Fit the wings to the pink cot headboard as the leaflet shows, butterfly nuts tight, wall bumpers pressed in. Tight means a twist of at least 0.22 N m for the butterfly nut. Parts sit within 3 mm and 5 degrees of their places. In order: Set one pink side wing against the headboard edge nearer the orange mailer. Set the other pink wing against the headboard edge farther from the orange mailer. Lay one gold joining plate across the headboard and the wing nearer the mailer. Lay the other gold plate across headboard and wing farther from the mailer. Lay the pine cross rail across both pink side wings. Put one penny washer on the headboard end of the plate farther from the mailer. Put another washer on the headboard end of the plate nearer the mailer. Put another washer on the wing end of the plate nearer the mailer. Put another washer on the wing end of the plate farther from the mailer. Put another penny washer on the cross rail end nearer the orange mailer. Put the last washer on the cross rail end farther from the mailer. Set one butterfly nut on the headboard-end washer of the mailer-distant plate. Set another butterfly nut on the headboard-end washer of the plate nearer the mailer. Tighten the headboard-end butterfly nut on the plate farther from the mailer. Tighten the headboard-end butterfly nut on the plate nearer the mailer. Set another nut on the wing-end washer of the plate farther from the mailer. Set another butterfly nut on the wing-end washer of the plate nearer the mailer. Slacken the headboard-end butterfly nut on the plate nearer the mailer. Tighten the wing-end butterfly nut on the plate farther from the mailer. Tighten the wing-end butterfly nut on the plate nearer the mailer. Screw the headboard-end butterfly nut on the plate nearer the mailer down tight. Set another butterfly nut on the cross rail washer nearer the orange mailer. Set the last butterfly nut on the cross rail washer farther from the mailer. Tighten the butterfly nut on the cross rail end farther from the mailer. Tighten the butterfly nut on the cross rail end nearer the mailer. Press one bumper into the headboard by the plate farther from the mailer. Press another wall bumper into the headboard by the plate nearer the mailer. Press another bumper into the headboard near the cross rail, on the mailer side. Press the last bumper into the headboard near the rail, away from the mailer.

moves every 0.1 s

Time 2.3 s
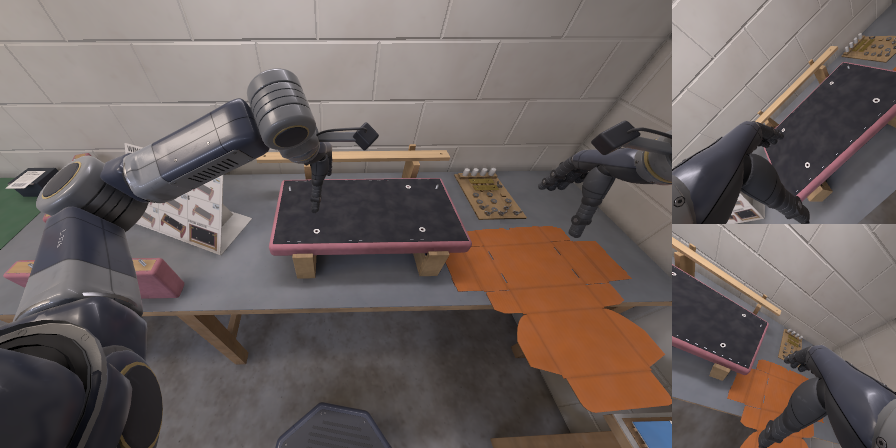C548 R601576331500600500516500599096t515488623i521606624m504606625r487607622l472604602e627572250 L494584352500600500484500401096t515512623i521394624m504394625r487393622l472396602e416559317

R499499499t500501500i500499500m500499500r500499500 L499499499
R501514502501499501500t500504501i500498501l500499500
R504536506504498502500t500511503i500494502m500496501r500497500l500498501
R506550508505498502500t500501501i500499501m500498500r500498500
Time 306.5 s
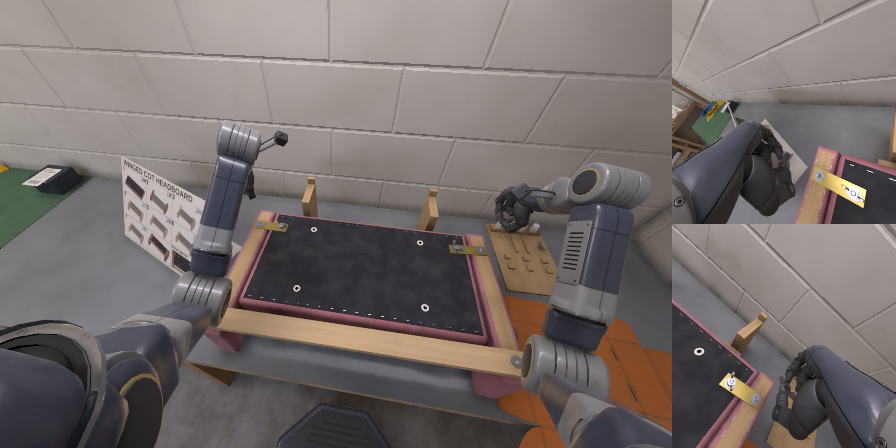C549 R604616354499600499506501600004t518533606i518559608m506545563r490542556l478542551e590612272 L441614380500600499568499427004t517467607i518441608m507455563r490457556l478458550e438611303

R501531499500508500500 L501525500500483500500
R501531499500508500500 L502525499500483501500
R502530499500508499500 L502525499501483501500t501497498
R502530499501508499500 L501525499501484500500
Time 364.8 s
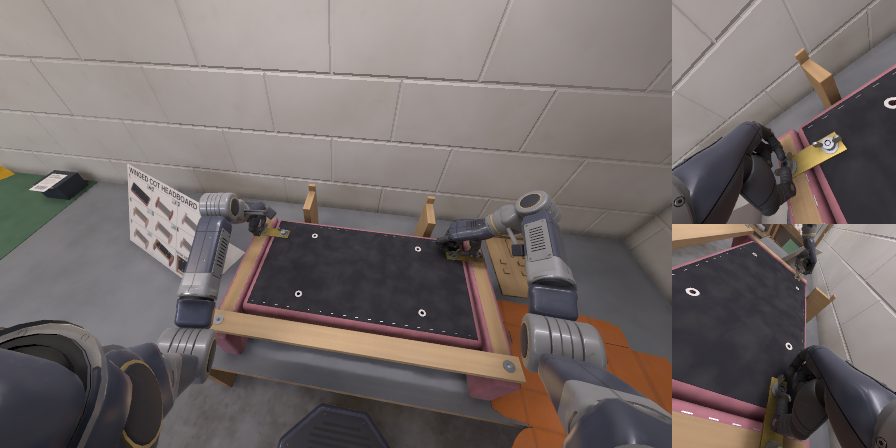C549 R588651357500600501406499535016t516524607i517568608m506544574r490540566l479539560e590606280 L442650382500600501490501401004t518467606i519441608m507455563r490457556l478458550e433624282

Rt502501500
hold
R500499499i500501500
R500493499
R500487499500501500500t500499500
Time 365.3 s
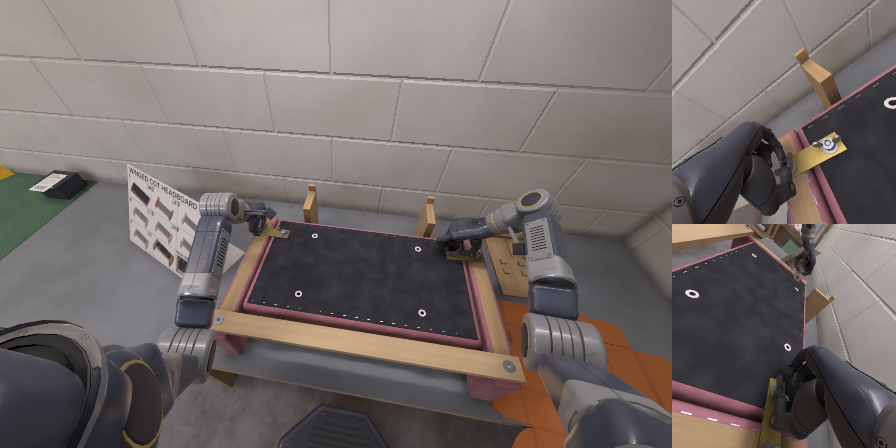C549 R588649357500600501406499535016t517525607i517569608m506544574r490540566l479539560e590606280 L442650382500600501490501401004t518467606i519441608m507455563r490457556l478458550e433624282

R501485499500504500500
R500488499500507500500
R500493499500512500500
R500497499500516500500
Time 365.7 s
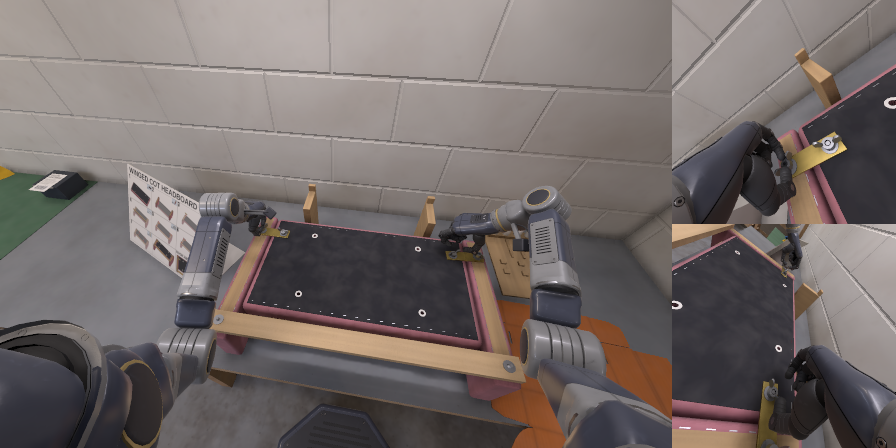C549 R588645358500600501412499548017t517524607i517569608m506544574r490540566l479539560e590608278 L442650382500600501490501401004t518467606i519441608m507455563r490457556l478458550e433624282

R500499498500518500500
R500499498500518500500
R500498499500518501500
R500499499500518500500
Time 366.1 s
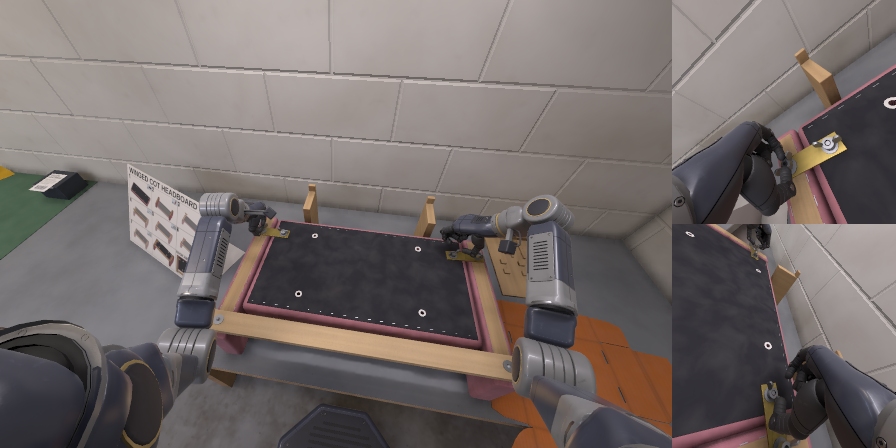C549 R588644357499600500429499571017t517524607i517569608m506544574r490540566l479539560e587614272 L442650382500600501490501401004t518467606i519441608m507455563r490457556l478458550e433624282

R500500498500518500500e496510488
R500499498500518500500
R501499499500518500500
R500499499500518500500
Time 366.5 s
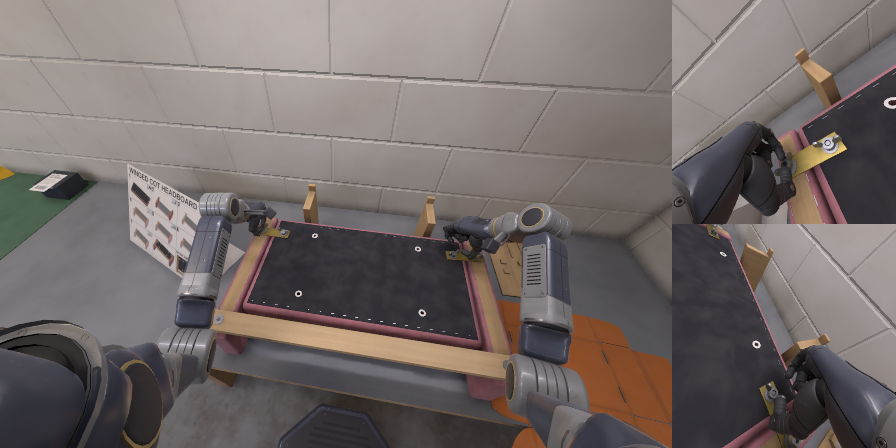C548 R588644357499600500452499588017t517524607i517569608m506544574r490540566l479539560e585619267 L442650382500600501490501401004t518467606i519441608m507455563r490457556l478458550e433624282

R500500498500518500500
R500500499500518500500
R500499499500518500500
R500499498500518500500
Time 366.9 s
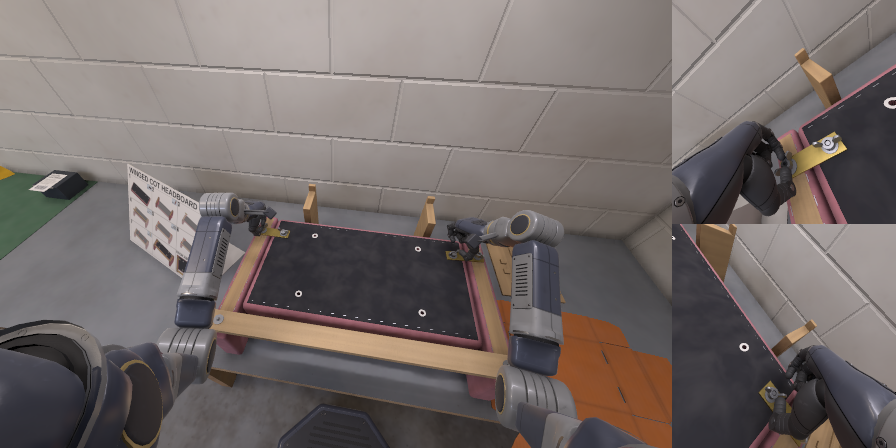C548 R588644357499600501479499598017t517524607i517569608m506544574r490540566l479539560e580623263 L442650382500600501490501401004t518467606i519441608m507455563r490457556l478458550e433624282

R500499499500518500500
R500500499500518500500
R500500499500519500500
R499500498500519500500
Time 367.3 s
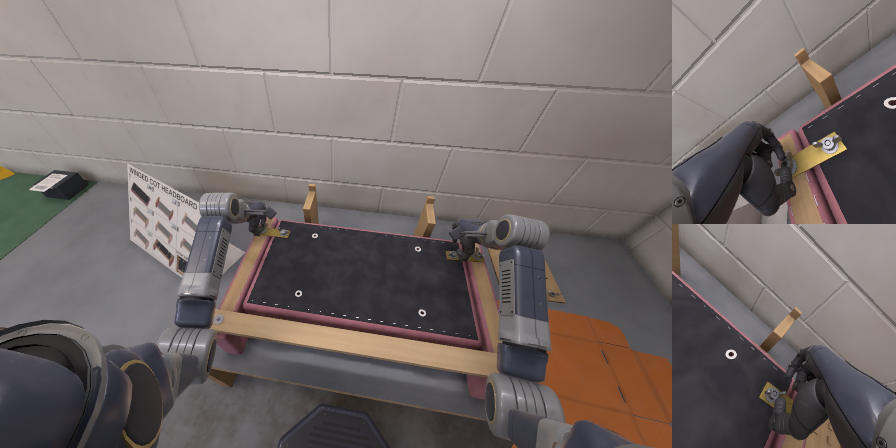C548 R588644357499600501507499600017t517524607i517569608m506544574r490540566l479539560e576625261 L442650382500600501490501401004t518467606i519441608m507455563r490457556l478458550e433624282

R500499498500518500500
R500499498500518500500
R500500499499518500500
R500500499499518500500
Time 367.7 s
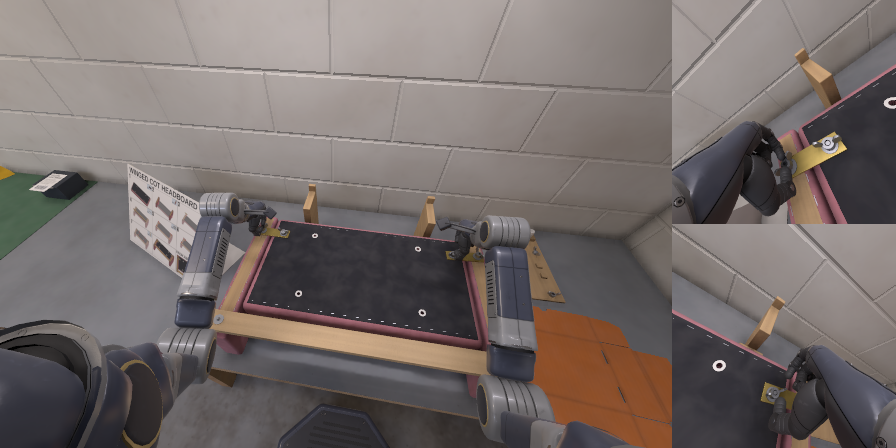C548 R588644357499600500535500594017t517524607i517569608m506544574r490540566l479539560e573626261 L442650382500600501490501401004t518467606i519441608m507455563r490457556l478458550e433624282

R501499499500518500500
R500499499500518500500
R500500499500518500500
R500500498500518500500
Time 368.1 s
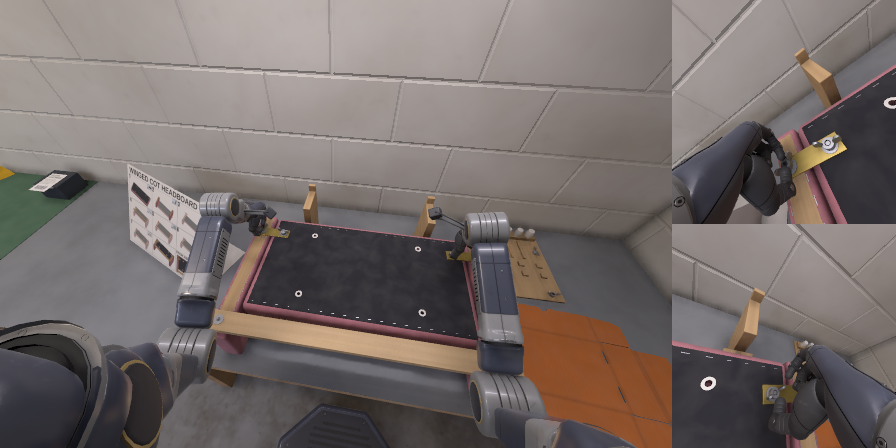C548 R588644357499600501560500580017t517524607i517569608m506544574r490540566l479539560e571626263 L442650382500600501490501401004t518467606i519441608m506455563r490457556l478458550e433624282

R500499498500518500500
R500499499500519500500
R500500499500520500500
R500500499500523500500
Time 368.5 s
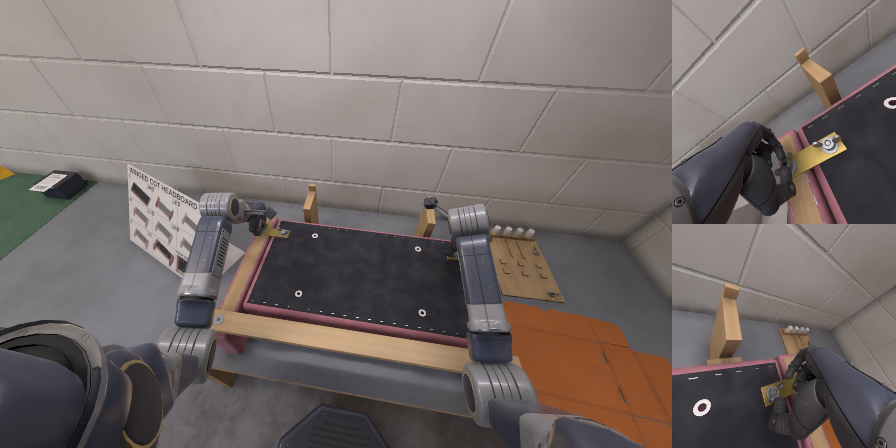C548 R588644356499600501581500559017t517524607i517569608m506544574r490540566l479539560e569624267 L442650382500600501490501401004t518467606i519441608m507455563r490457556l478458550e433624282

R501500498499535500500
R501500498499547500500
R500499499500552500500e490474540
R499499498500549500500
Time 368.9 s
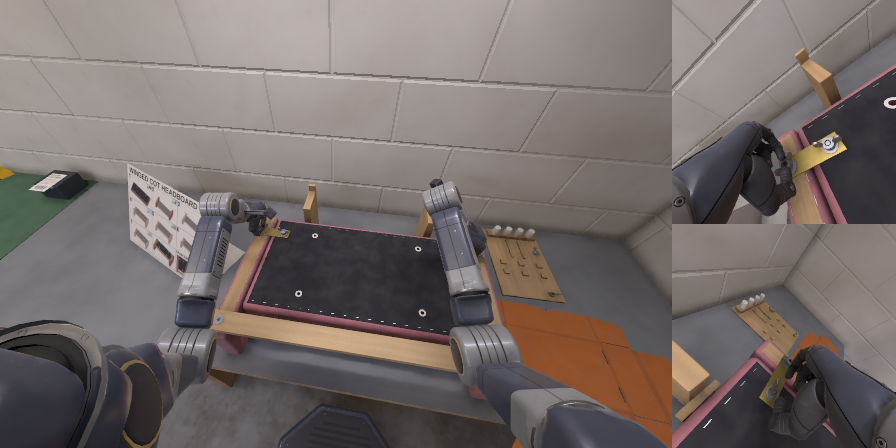C549 R588644356500600501600500492017t517524607i517569608m506544574r490540566l479539560e565617280 L442650382500600501490501401004t518467606i519441608m507455563r490457556l478458550e433624282

R500499498500530500500
hold
hold
R500499499500500500500
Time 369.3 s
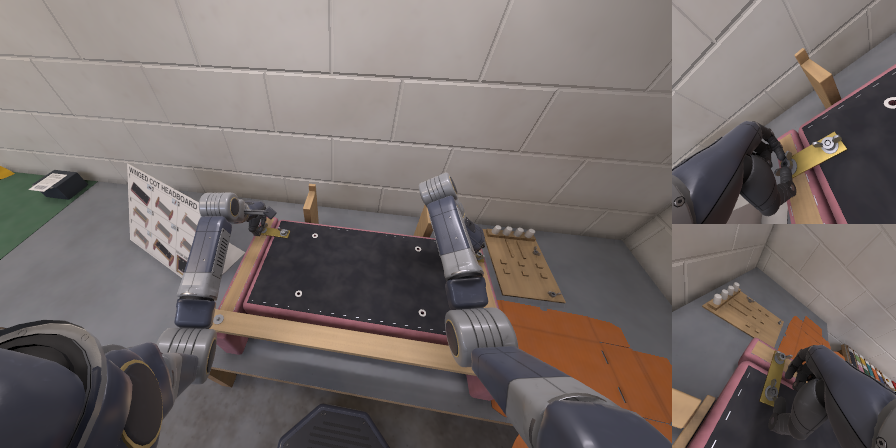C549 R588644356500600500597500475017t517524607i517569608m506544574r490540566l479539560e563612286 L442650382500600501490501401004t518467606i519441608m507455563r490457556l478458550e433624282

hold
hold
R501505498500509501500t500501500i500499500
R501508498500518501500t500503499i500497499r500500499l500500499
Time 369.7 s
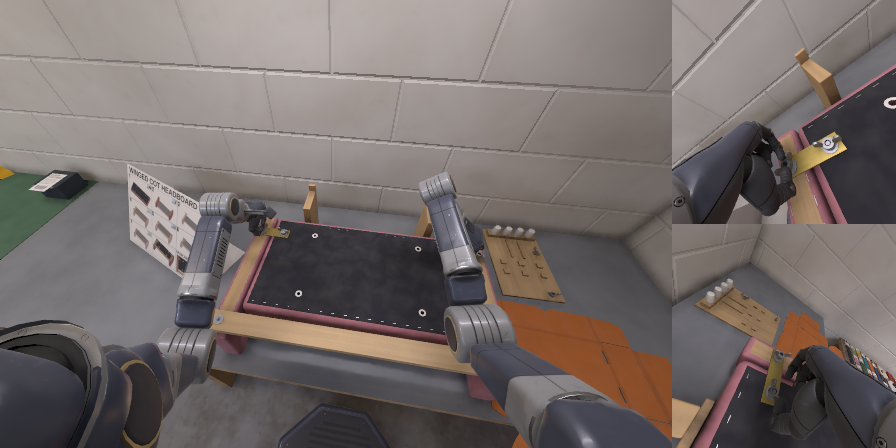C549 R588645356499600500595501469017t517524607i517569608m506544574r490540566l479539560e563611287 L442650382500600501490501401004t518467606i519441608m507455563r490457556l478458550e433624282

R500505499500521500500t500504500i500496500l501500500
R500502499500520500500t500502499i500498499
R500505498500513500500t500504498i501496498m500500498r500500498l500500498
R500510498t500503500i500497500m500500501r500500501l500499500
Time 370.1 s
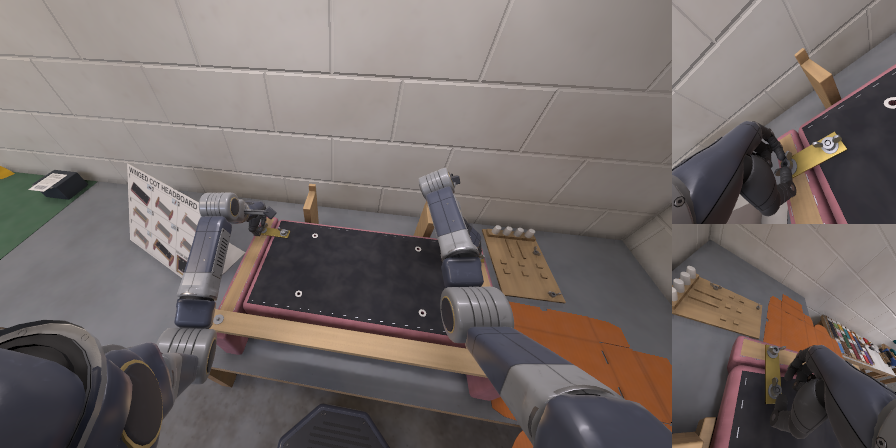C549 R588648356500600500583500444010t517529605i518565606m506544573r490540565l479539559e561605293 L442650381500600501490501401004t518467606i519441608m507455563r490457556l478458550e433624282

R501511499i500497501m500500501r500500501l500500501
R501509499t500499501i500500501m500500501l500500501
R501505499t501504498i501496498m500500498r500500498l500501499
Rt500499500i500499500m499500500r499500500l500500499
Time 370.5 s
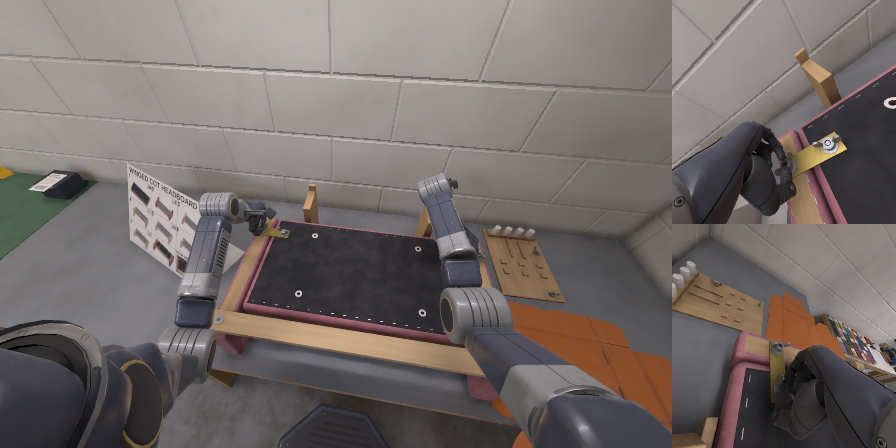C549 R588651356500600500583501444006t518531605i518562607m506544573r490540565l479539559e560605293 L442650381500600501490501401004t518467606i519441608m507455563r490457556l478458550e433624282

Rt500503499i500495499m500500499r500500499l500500499
Rt500500501i500500501m500500501r500500501l500500501
Rt500500501i500501501
hold
hold
R501499498
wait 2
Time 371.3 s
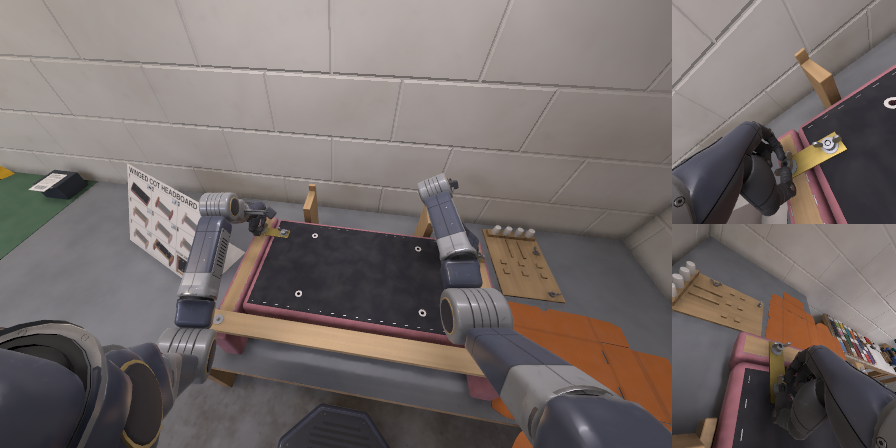C549 R588651356500600500583501444006t518531606i518562608m506543574r490540566l478539560e561605292 L442650381500600501490501401004t518467606i519441608m507455563r490457556l478458550e433624282

hold
R501499499500487500500
R501499499500473500500
R501500498500469500500
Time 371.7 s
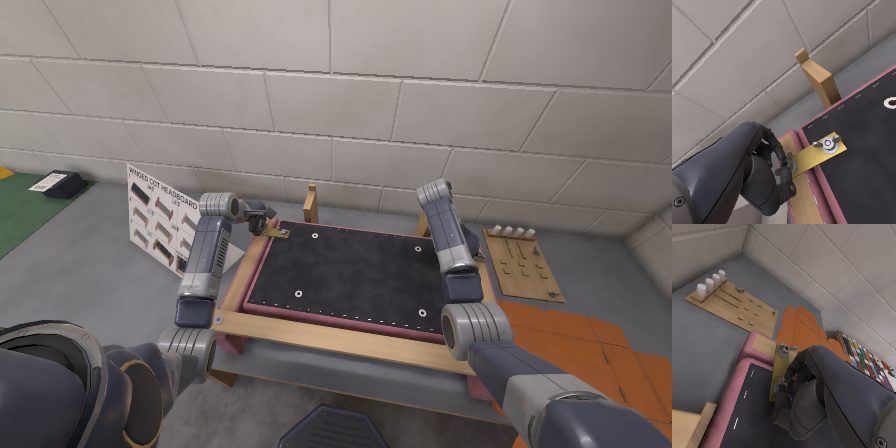C549 R588651356500600500595500468006t518531606i518562608m506543574r490540566l478539560e562610288 L442650381500600501490501401004t518467606i519441608m507455563r490457556l478458550e433624282

R501500498500469500500
R502500499500469500500
R501500499500469500500
R501500499501469500500
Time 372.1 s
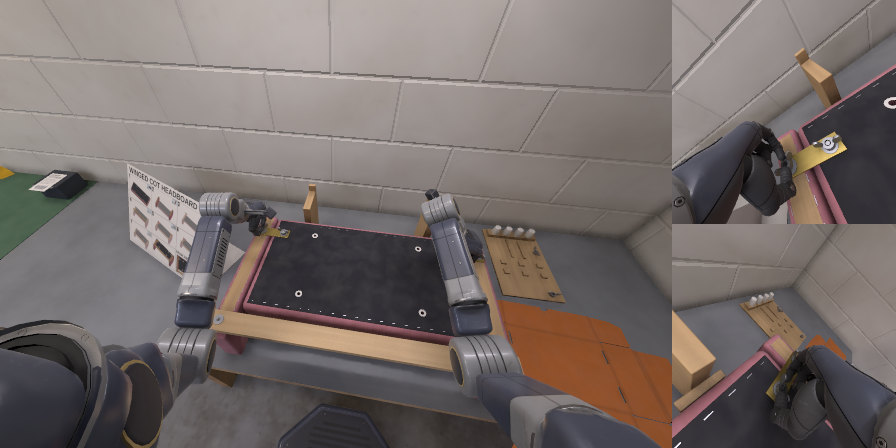C549 R588651356500600500600500510007t519531607i518563608m506543574r490540566l478539560e565619277 L442650381500600501490501401004t518467606i519441608m507455563r490457556l478458550e433624282

R502500499501469500500t498501499i500500499
R502500499500469500500t498501500
R501500499500469500500
R501500499500470500500t498501500
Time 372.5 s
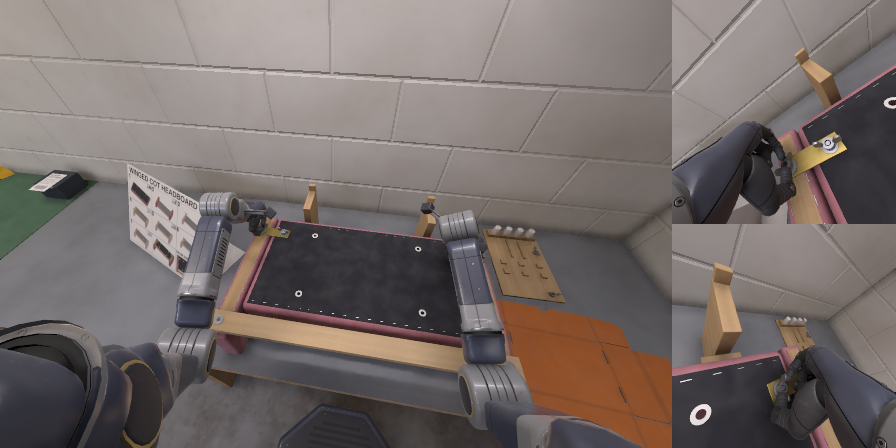C549 R588651356500600500581500559007t518531607i518563608m506543574r490540566l478539560e567625266 L442650382500600501490501401004t518467606i519441608m507455563r490457556l478458550e433624282

R502500499500470500500
R502500499500469501500e510504486
R502500499501469501500
R502500500501469501500
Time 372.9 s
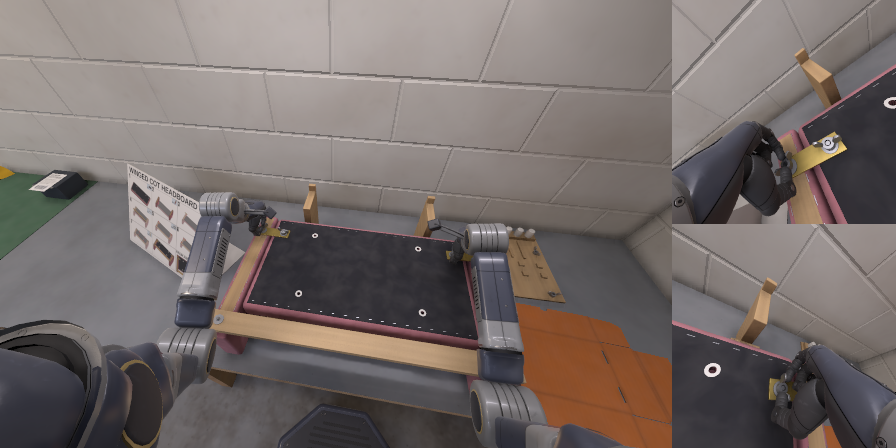C548 R588651356500600500545500590006t518532606i518563608m506543574r490540566l478539560e571627260 L442650382500600501490501401004t518467606i519441608m507455563r490457556l478458550e433624282

R501500500500469500500t498500500
R501500500500469500500
R501500500500469501500i500499500
R501500500500469501500
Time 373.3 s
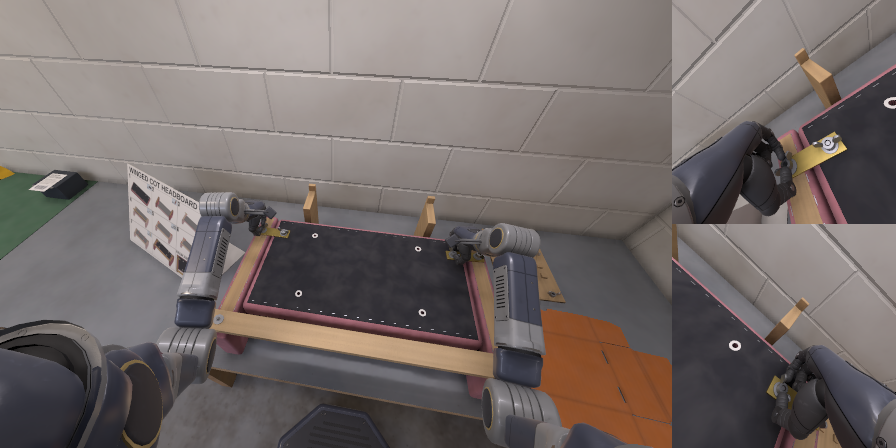C548 R588651357500600500498500600007t517531607i518563608m506543574r490540566l478539560e575626259 L442650382500600501490501401004t518467606i519441608m507455563r490457556l478458550e433624282

R501500500500469500500
R501500500500469500500
R501499499500473501500t499495500i499503500
R501499499500497501500t498493501i498505500
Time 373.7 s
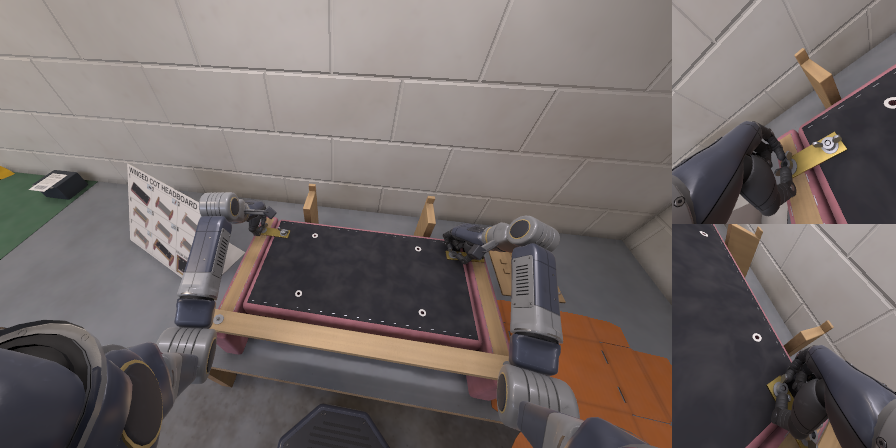C548 R588651357500600500460500592010t517529607i518564608m506543574r490540566l478539560e581622263 L442650382500600501490501401004t518467606i519441608m507455563r490457556l478458550e433624282

R501499499500521501500t498492501i498506500
R500499498500519501500t499495499i499503499
R500499499500507500500t501500499i500501500
hold
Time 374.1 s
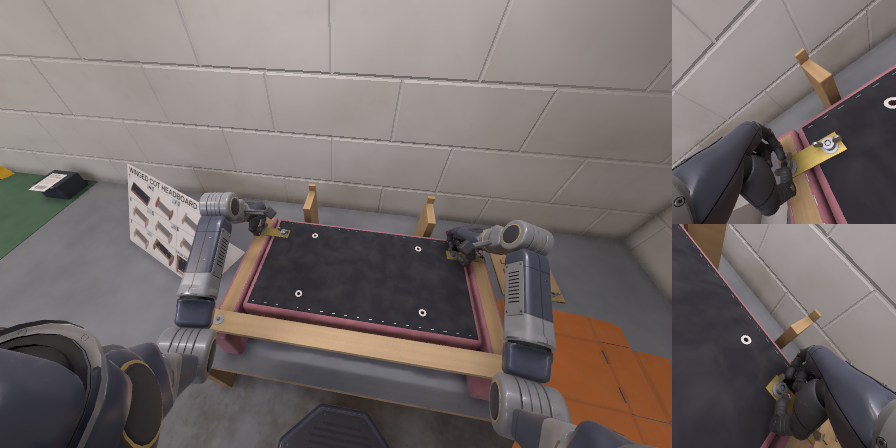C548 R589651357499600500481500598017t516524606i517569608m506543574r490540566l478539560e578625261 L442650382500600501490501401004t518467606i519441608m507455563r490457556l478458550e433624282

Rt501502500
Rt501501500
hold
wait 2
R500492499
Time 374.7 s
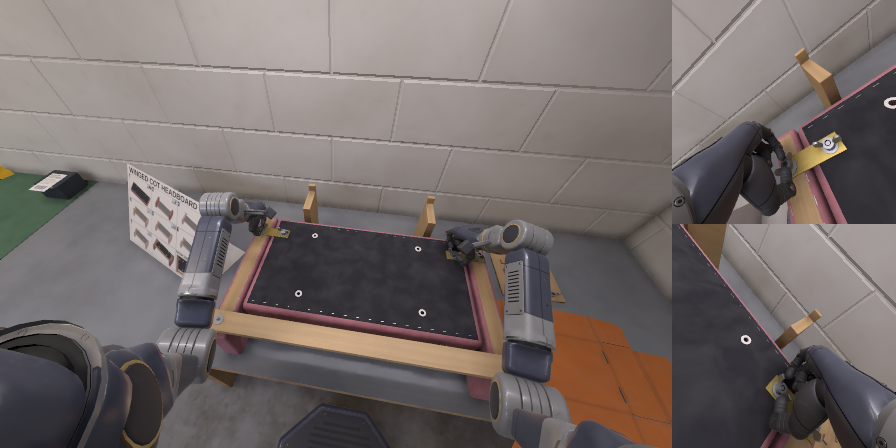C548 R589651357499600500481500598015t517525606i517569608m506543574r490540566l478539560e578624261 L442650382500600501490501401004t518467606i519441608m507455563r490457556l478458550e433624282

R501485498
R502483499500501500500
R503484499500504500500
R505489499500511500500
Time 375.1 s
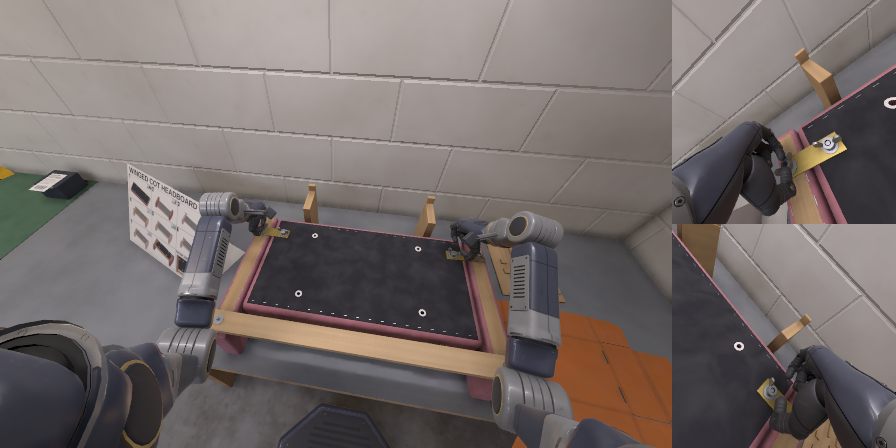C548 R590643357500600500486500599015t517525606i517569608m506543574r490540566l478539560e579623263 L442650382500600501490501401004t518467606i519441608m507455563r490457556l478458550e433624282

R509495498500519500500
R513498497500527500500
R515499497500533500500
R515500498500535500500
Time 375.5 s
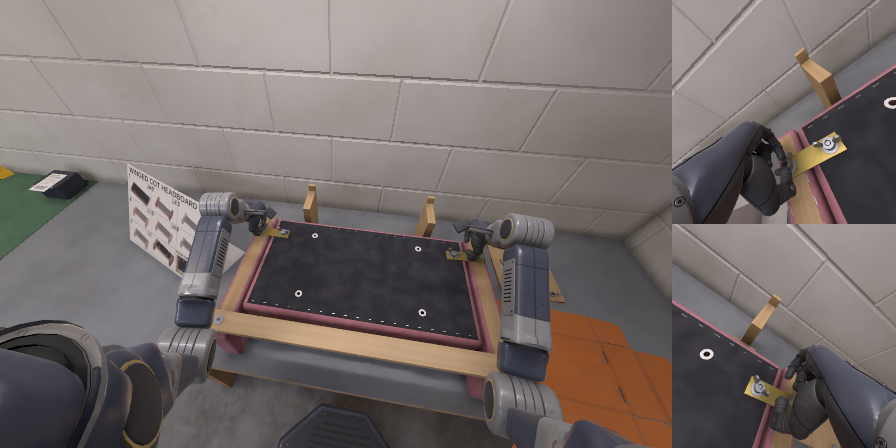C548 R595643356499600500529500596015t517525606i517569608m506543574r490540566l478539560e576625262 L442650382500600501490501401004t518467606i519441608m507455563r490457556l478458550e433624282

R516499498500536500500i500499500
R516500497500536500500e498496509
R516500497500536500500
R516499498500536500500
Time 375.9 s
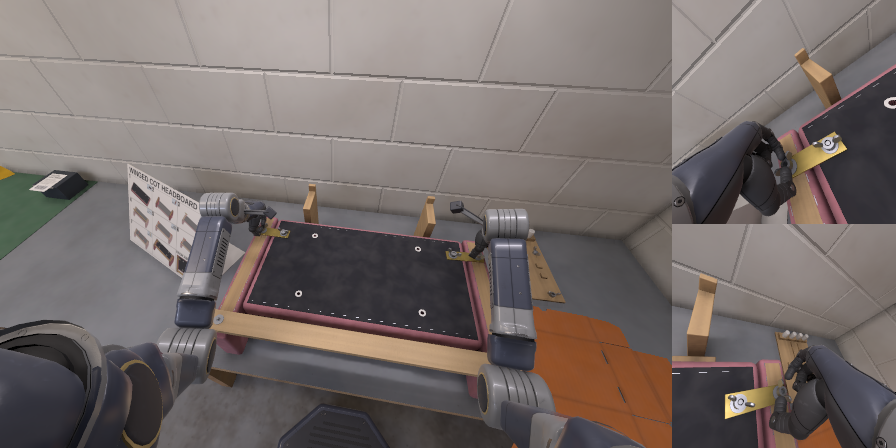C548 R603643355499600500575500566015t517526606i517568608m506543574r490540566l478539560e574624265 L442650382500600501490501401004t518467606i519441608m507455563r490457556l478458550e433624282

R515499498499533500500 Lt500497499i500506497
R509499498500520499500
hold
R500500499500501500500
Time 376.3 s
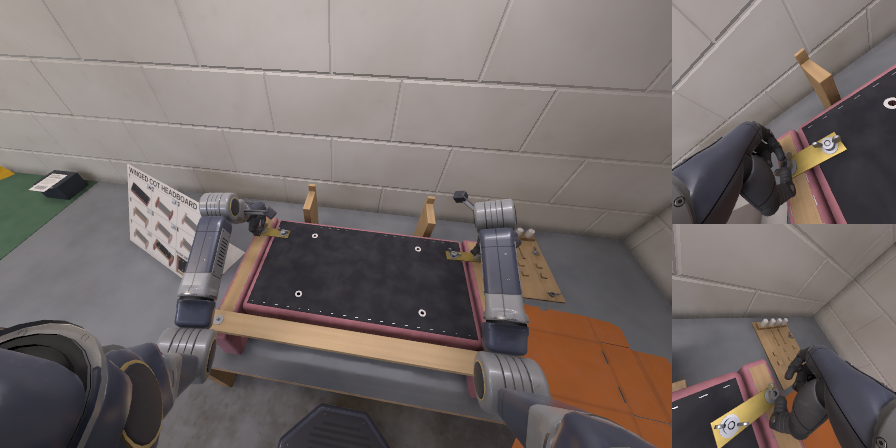C549 R606643355500600500589500545015t517526606i517568608m506543574r490540566l478539560e573622270 L442650382500600501490501401004t518467606i518441608m507455563r490457556l478458550e433624282

hold
hold
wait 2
R500505498t500501500i500499500
R499511497
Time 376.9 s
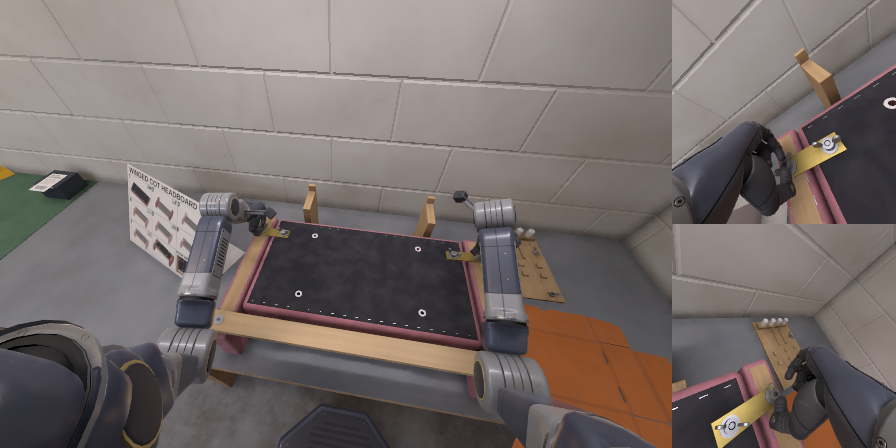C549 R606644355500600500589500545015t517526606i517568608m506543574r490540566l478539560e573622269 L442650382500600501490501401004t518467606i518441608m507455563r490457556l478458550e433624282

R499512497500499500500t500503499i501497498r500500499l500500499
R500511498t499500500i500499500r499500500l501500500
R500509498t500501500r500500501
R500507498r500500501
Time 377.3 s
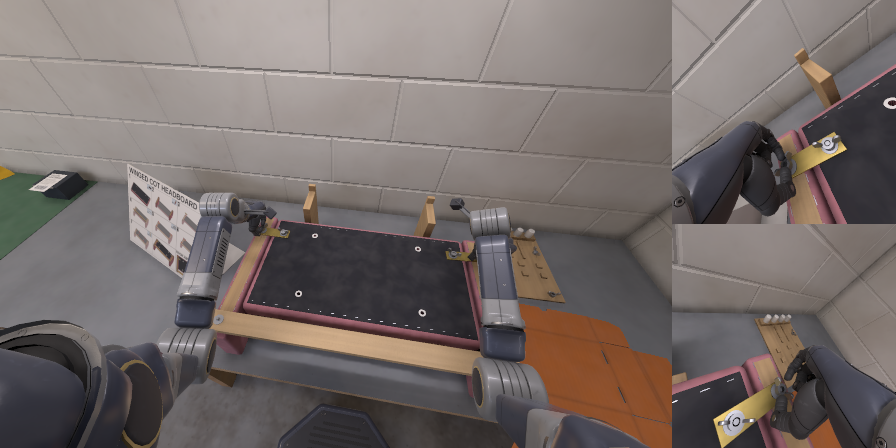C549 R605649354500600500589500546012t517527606i518566607m506543574r490540566l479539559e572623267 L442650382500600501490501401004t518467606i518441608m507455563r490457556l478458550e433624282

R500506499
R500505499
hold
Rm500500501
Rt500504500i500496500
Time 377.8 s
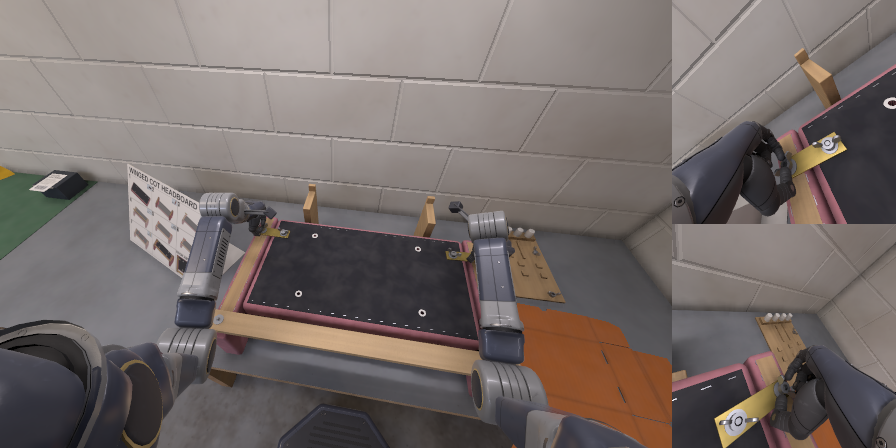C548 R605651354500600500589500546012t517528606i517566608m506544574r490540566l479539560e572624267 L442650382500600501490501401004t518467606i518441608m507455563r490457556l478458550e433624282

Rt500505500i500495500
Ri501495500
Ri501495500
Ri501495500
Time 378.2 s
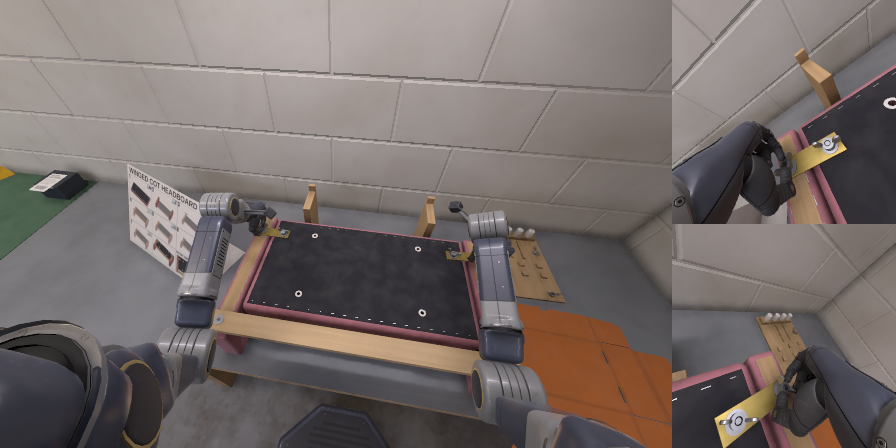C548 R605651354500600500589500546005t517532606i518561608m506544574r490540566l479539560e572624267 L442650382500600501490501401004t518467606i518441608m507455563r490457556l478458550e433624282

Rt500501500i500499499
Rt500500499i500497498r500500499
Rt501505497i501492495m500500497r500500497l500500498
Rt502511494i503487493
Rm500500497r500500497l500500497
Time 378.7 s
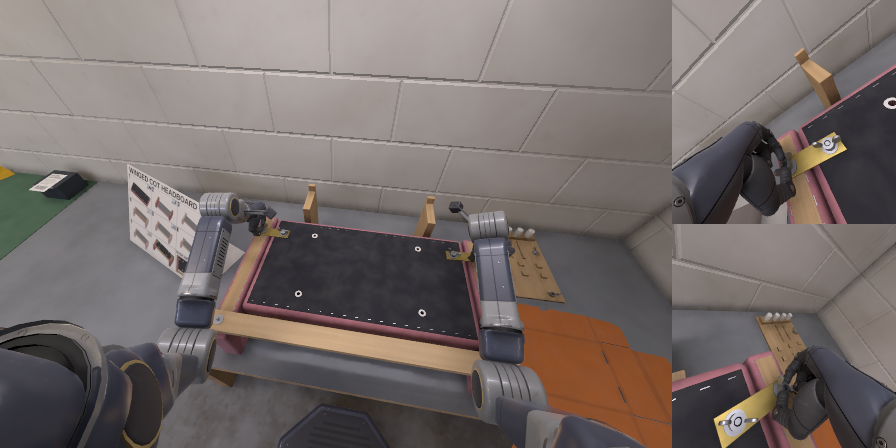C548 R605651354500600500589500546003t518534605i520559608m506544571r490540564l479539558e572624267 L442650382500600501490501401004t518467607i518441608m507455563r490457556l478458550e432624282

R499500499t501512495i502486493m500500497r500500497
Rt501512494m500500497r500500497l501500498
R499500499m500500497r500500497l501501498
R499500497i500486492m500500497r500500497l501501498
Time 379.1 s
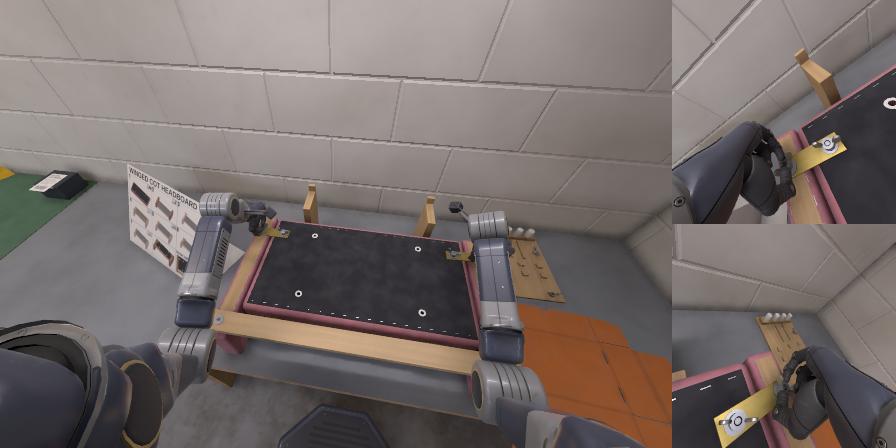C548 R605651354500600500589500546002t518534606i521559608m506544568r490540561l479540555e572624267 L442650382500600501490501401004t518467607i518441608m507455563r490457556l478458550e433624282

hold
R499501496m500500497r500501497l500500498
hold
Rm500500497l500500498
hold
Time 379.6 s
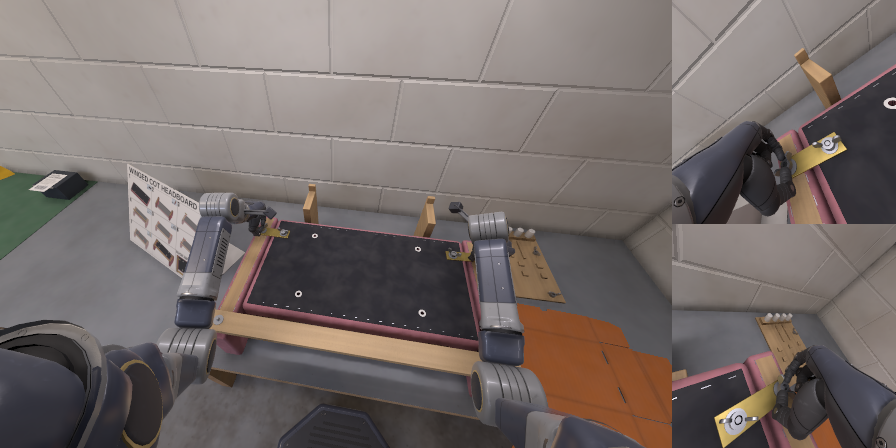C549 R605651354500600501589500546003t518534606i519560608m506544565r490541558l479540553e572624266 L442650381500600501490501401004t518467607i518441608m507455563r490457556l478458550e432624282

Rt501512494m500501498r499501499l500501499
hold
Rt501514492i503483489r500501499l500501499
R499501495t502517490i504481487r500502499
Ri504480487
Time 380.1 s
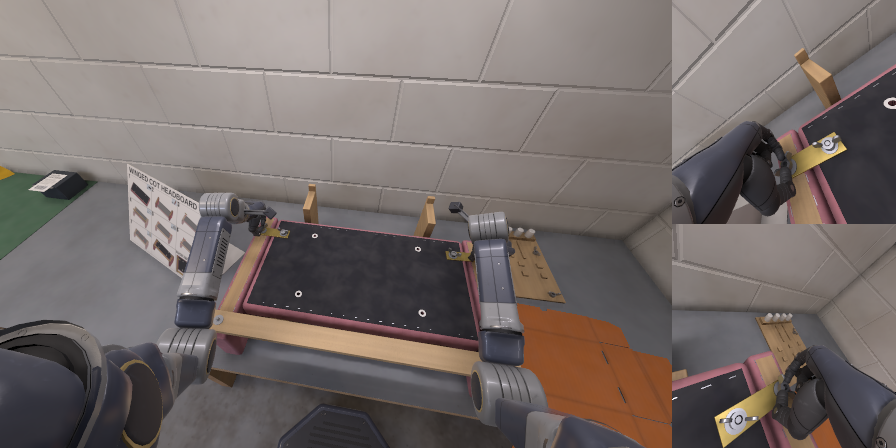C549 R605651354500600501589500546003t519534606i518560608m506545562r490542556l478542551e572624266 L442650381500600501490501401004t518467607i518442608m507455563r490457556l478458550e432624282

R500501494
hold
R499501494
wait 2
R499501494t500518490i505479486
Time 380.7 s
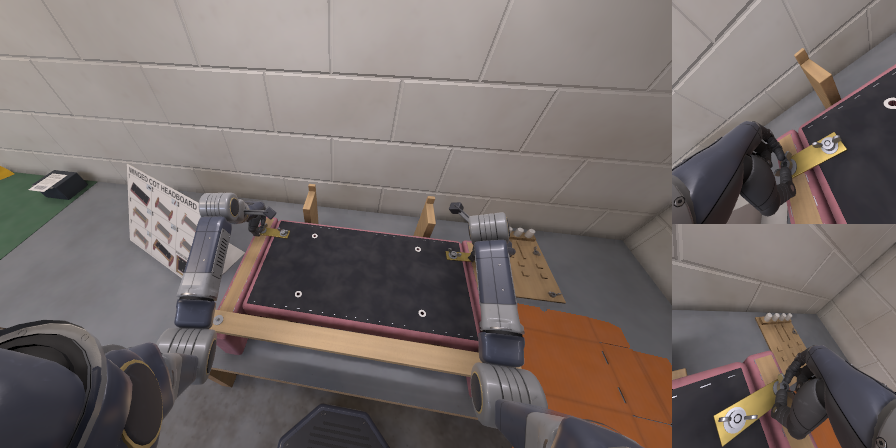C549 R605651353500600501589500546003t520534606i518560609m506545562r490543556l478542551e572624265 L442650381500600501490501401004t518467607i518442608m507455563r490457556l478458550e432624281

R499501493t500518489i505479485
hold
R500501492
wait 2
R499501495t499516491i505480486 Lt500498499i501504498
R500501497t498513492i504482488 L501500498t500499499i500501499
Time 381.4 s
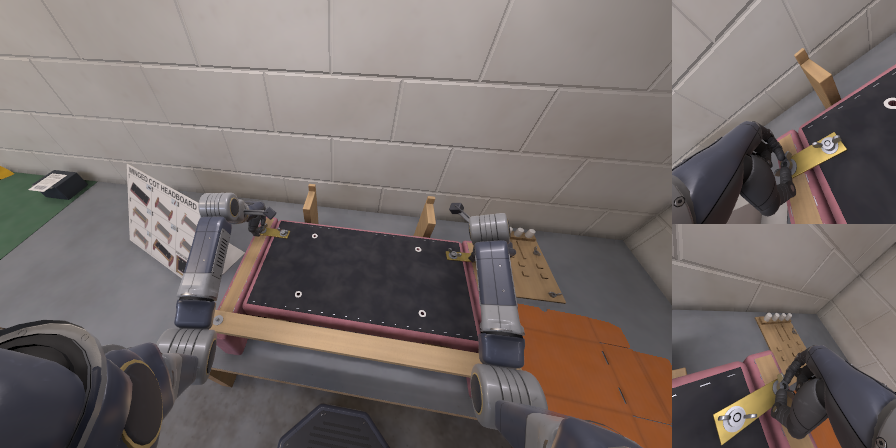C549 R605651353500600501589500546002t520535606i518560609m506545562r490543556l478542551e572624265 L442650381500600501490501401004t518467607i518442608m507455563r490457556l478458550e432624281

R500501500t498511494i504483490 L501498498t500501500i500499500
R500501501t498508496i502488493 L501495498
R500501501500500500500t500503499i501496498 L501492499t500503500i500498500
Rt501500500i500501500 L500492499500499500500t500501500i500500499
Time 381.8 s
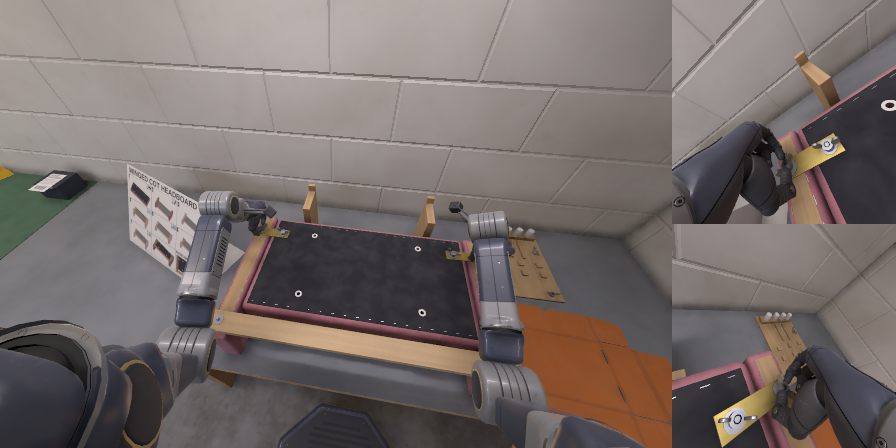C548 R605651354500600500589500546003t519534606i518559609m506545562r490543556l478542551e572624267 L443649381500600500490500401006t517468606i518440608m507455563r490457556l478458550e432624283

Rt501498500i500503500 L499492499t500508500i499491500m500501505r500502504l500502504
Rt501500500i500501500 L498493498t500503500i499495500m500501506l500501503
R500499499t501499500i500501500 L498495497t499509500i498489500m500500506r500502507l501502506
R501495499t500496500i499505500m500500501 L498497497t499502500i499496500m500500506r500500504l500501502
